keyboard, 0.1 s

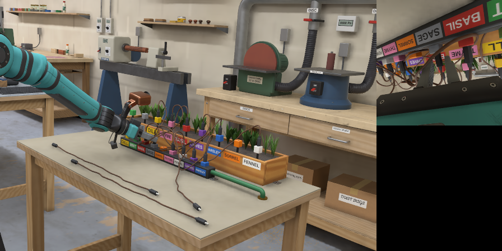R -114 430 1651, 85 38 37, -40 0 92, 24. Camera 505, 1 22 98, 100 -6 0

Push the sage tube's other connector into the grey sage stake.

> a6 r2 s2
